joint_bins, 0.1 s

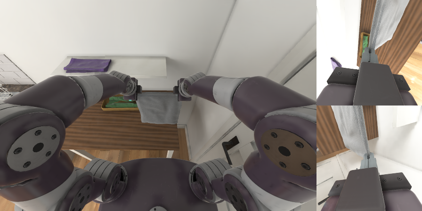R joints -15 -14 17 120 -14 21 -64, 437 -107 414, 59 7 -80, 81 0 59, 5. L joints -13 -15 21 116 -10 22 -70, 441 114 413, 58 -7 -81, -82 1 -58, 5. Torso joints 821. Base. Head 0 52. Camera 17 -1 850, 61 0 -79, 0 -100 0

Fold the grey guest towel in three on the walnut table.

126 127 128 129 125 129 132 7 129 126 128 130 129 128 126 10 128 120 137 128 128 128
